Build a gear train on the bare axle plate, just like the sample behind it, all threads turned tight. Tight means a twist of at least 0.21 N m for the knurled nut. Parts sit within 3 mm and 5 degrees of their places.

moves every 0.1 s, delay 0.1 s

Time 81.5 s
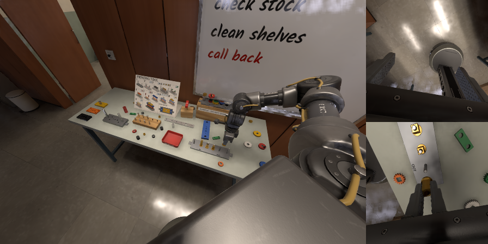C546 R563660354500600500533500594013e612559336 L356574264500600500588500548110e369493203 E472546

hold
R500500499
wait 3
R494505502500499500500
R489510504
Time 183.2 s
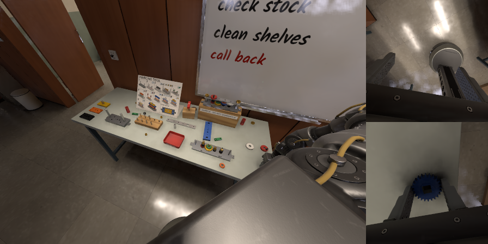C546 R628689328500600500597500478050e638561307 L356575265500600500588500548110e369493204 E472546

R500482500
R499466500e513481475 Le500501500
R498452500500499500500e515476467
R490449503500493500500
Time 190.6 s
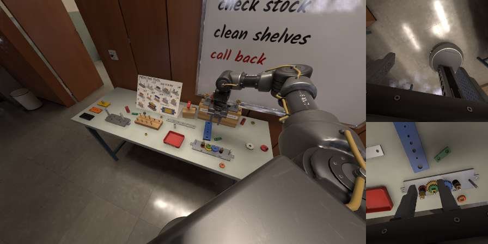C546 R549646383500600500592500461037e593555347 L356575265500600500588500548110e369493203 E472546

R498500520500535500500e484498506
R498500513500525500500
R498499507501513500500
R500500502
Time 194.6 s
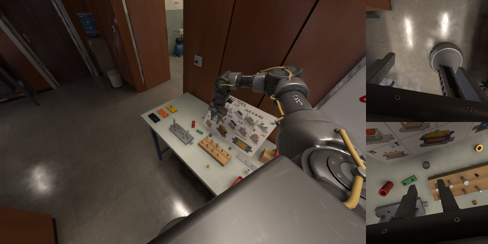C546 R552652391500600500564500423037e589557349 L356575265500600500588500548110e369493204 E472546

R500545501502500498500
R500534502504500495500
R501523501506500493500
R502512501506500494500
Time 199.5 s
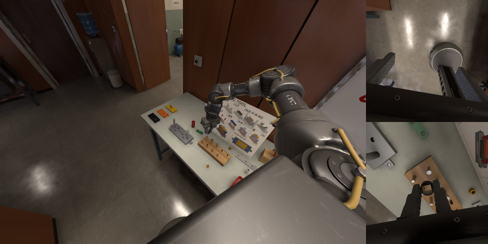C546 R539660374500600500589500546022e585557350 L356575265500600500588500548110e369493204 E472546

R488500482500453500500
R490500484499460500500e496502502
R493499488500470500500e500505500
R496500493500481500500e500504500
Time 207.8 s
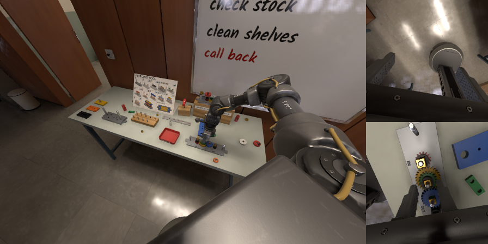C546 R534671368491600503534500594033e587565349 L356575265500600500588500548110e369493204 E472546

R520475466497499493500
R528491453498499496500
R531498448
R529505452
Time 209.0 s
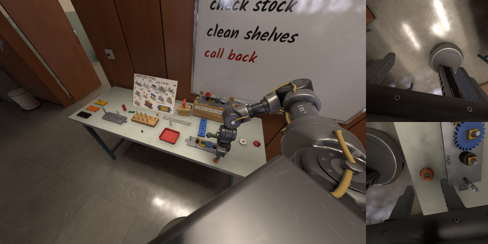C546 R552672339500600500532500595048e602566342 L356575265500600500588500548110e369493204 E472546

hold
hold
R500510500
R500521500
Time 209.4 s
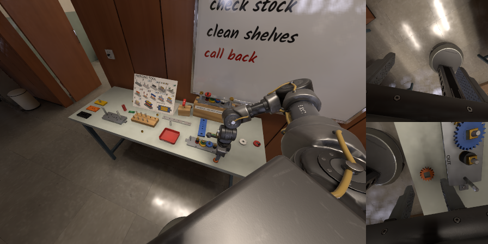C546 R552672339500600500532500595048e602566342 L356575265500600500588500548110e369493204 E472546

R500529500
R500530500
R500526500
R500520500
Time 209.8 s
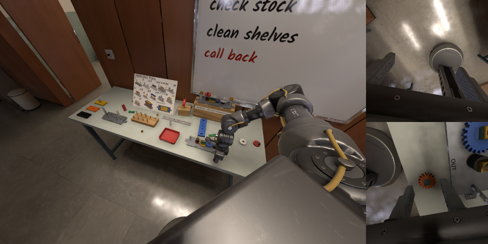C546 R552683339500600500532500595048e599572343 L356575265500600500588500548110e369493204 E472546

R500515500
R500511500
R500506499
R500502500
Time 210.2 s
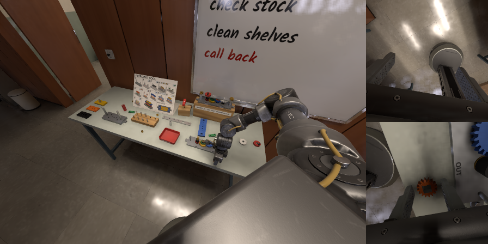C546 R552689339500600500532500595048e597576343 L356575265500600500588500548110e369493204 E472546

hold
hold
R500500500500500500476
hold
hold
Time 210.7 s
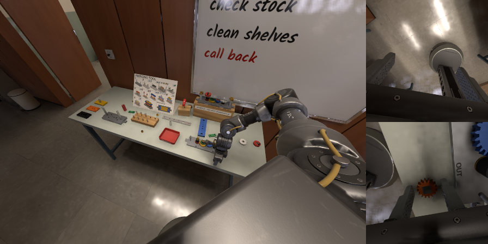C546 R552689339500600500532500595035e597577343 L356575265500600500588500548110e369493204 E472546

hold
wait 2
R500494500
R500485500
R500473500
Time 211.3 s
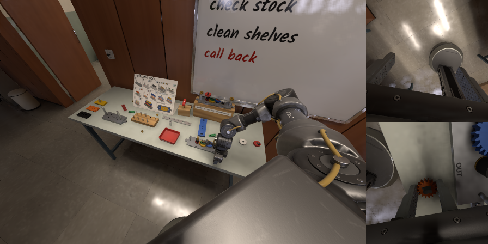C546 R552689339500600500532500595034e597576343 L356575265500600500588500548110e369493204 E472546

R500463499e507476501
R499455502e507471501
R499453507e508473499
R498462519e504478500
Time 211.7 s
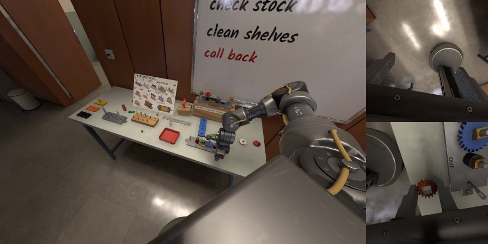C546 R552675339499600501532500595034e601567343 L356575265500600500588500548110e369493204 E472546

R496478535
R495492544499501499500
R494499546
R494501540
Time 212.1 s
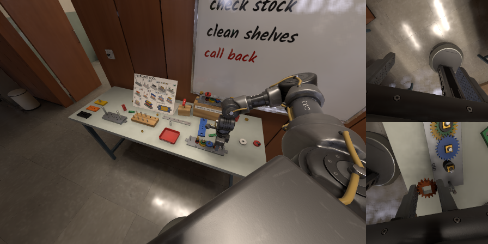C546 R550664353500600499533501594034e599561345 L356575265500600500588500548110e369493204 E472546

R496500529
R498500516
R500499507
hold
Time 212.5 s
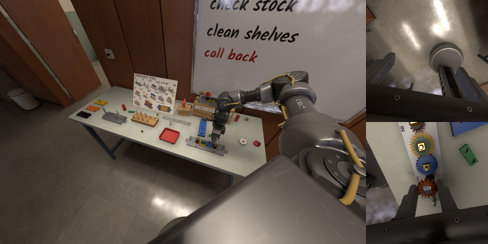C546 R549665363500600499533501594034e596561346 L356575265500600500588500548110e369493203 E472546

hold
hold
R492504503500501500500
R486508505
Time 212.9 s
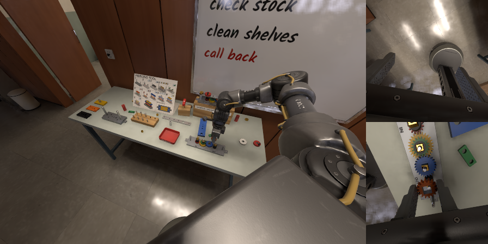C546 R549665364500600500533500594034e596561346 L356575265500600500588500548110e369493204 E472546

R486512505
R491515503
R496516501
R499515500
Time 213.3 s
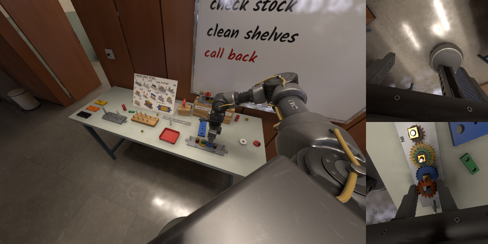C546 R544669365500600499534500594034e590563348 L356575265500600500588500548110e369493204 E472546

R501512499
R500510500
R500508500
R499506500
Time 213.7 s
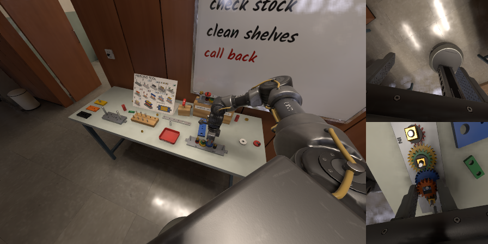C546 R544674365500600500534500594034e588567349 L356575265500600500588500548110e369493204 E472546

R500505500
R501505500
hold
hold
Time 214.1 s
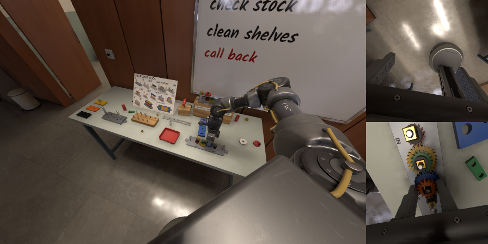C546 R544676366500600500534500594034e588568349 L356575265500600500588500548110e369493204 E472546

hold
hold
hold
hold
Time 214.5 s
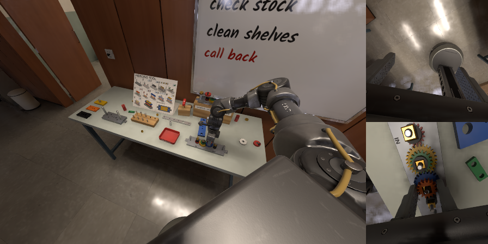C546 R544677365500600500534500594034e588568348 L356575265500600500588500548110e369493204 E472546

hold
R500500499
hold
hold
R500499500
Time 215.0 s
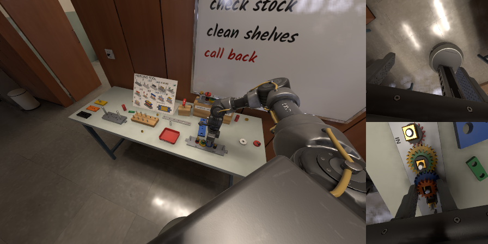C546 R544677365500600500534500594034e588568348 L356575265500600500588500548110e369493204 E472546

hold
hold
R500502500
R500504500
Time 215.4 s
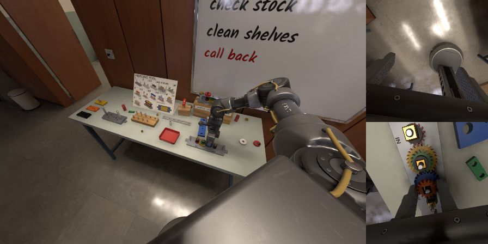C546 R544677365500600500534500594034e588568349 L356575265500600500588500548110e369493204 E472546

R500506499
R500505500
R500503500
hold
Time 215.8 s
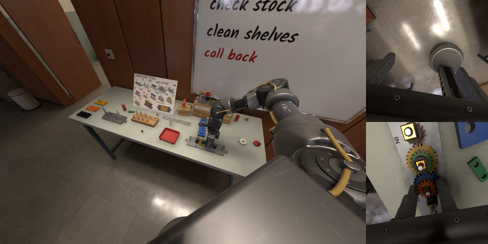C546 R544679365500600500534500594034e587569348 L356575265500600500588500548110e369493204 E472546

hold
R500500500500500500510
hold
hold
hold
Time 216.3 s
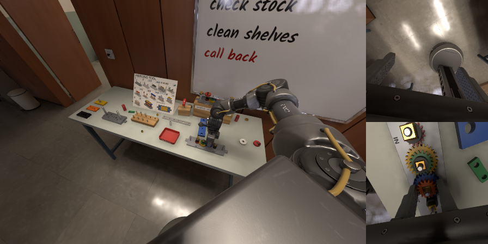C546 R544679365500600500534500594043e587570349 L356575265500600500588500548110e369493204 E472546

R500498500
R500489499
R501478500501501500500e508484499
R505466501501506500500e514478497
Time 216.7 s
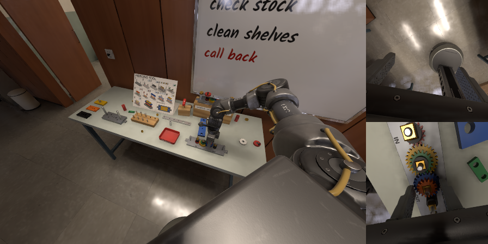C546 R544678365500600500534500594044e588569348 L356575265500600500588500548110e369493204 E472546

R512462501500513500524e520476494
R525472503499526500500
R538488505499538500500
R546499507499546500500
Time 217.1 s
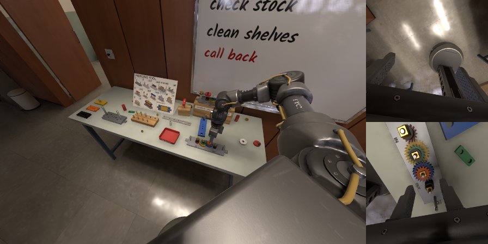C546 R548664366500600500550500587053e595561346 L356575265500600500588500548110e369493204 E472546

R546501507500547500500
R545501506500547500500
R545500506500547500500
R545500506500548500500
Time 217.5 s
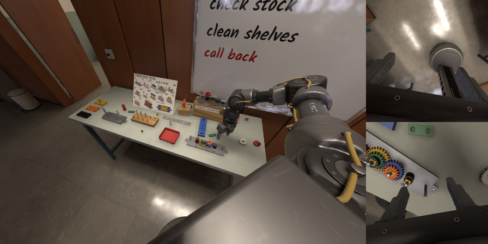C546 R566664369500600500592500540068e607561339 L356575265500600500588500548110e369493204 E472546

R545500506500547500500e521497483
R545500506500546500500
R546500507500547500500
R546501506500547500500
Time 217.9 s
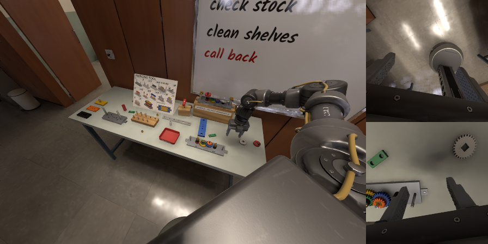C546 R584665372499600500597501475068e617562332 L356575265500600500588500548110e369493204 E472546

R545501506500547499500
R541504506500544499500
R537509505500539500500
R524516504500525500500
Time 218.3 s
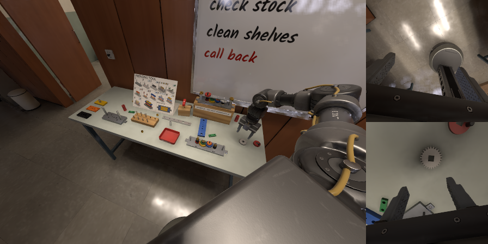C546 R602666375500600500563500422068e622562328 L356575265500600500588500548110e368493204 E472546

R511519502500511500500
R502513501
R500505500
hold
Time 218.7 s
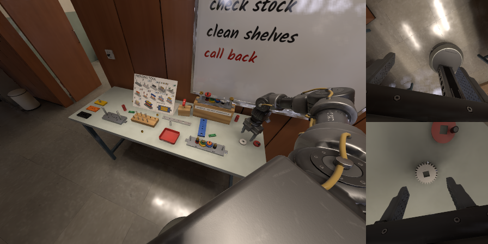C546 R608672376500600500543500410068e621565328 L356575265500600500588500548110e368493204 E472546

hold
hold
R500510500e499508501 Le503503500
R500520500
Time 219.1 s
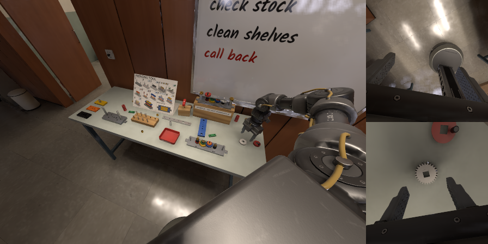C546 R608672376500600500543500410068e621565328 L356575265500600500588500548110e369493204 E472546

R500529500
R500529501
R500527500
R499520500
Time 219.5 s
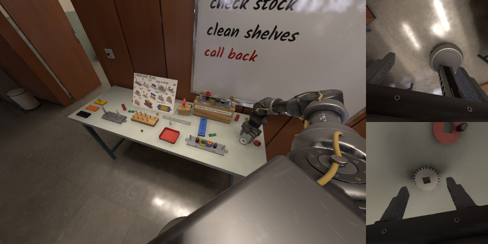C546 R608680376500600500543500410068e618569330 L356574265500600500588500548110e369492204 E472546

R500515500
R500511500
R500506500
R500502500
